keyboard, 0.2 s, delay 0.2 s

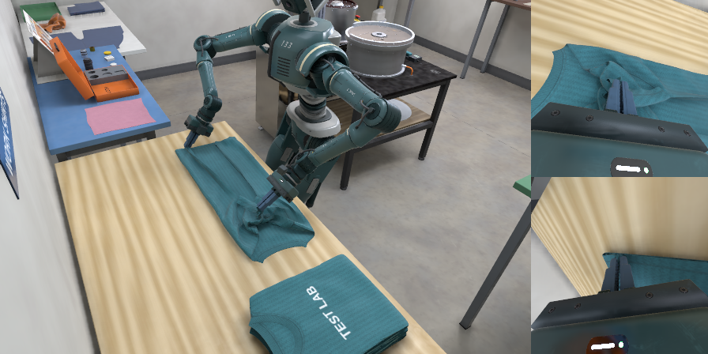R -308 922 1402, -53 81 -27, 73 59 35, 5. L 8 884 981, -71 59 -39, -49 -1 87, 2. Base. Camera 1751, 1 61 79, 100 -2 0

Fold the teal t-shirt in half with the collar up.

R> z2 L> x2
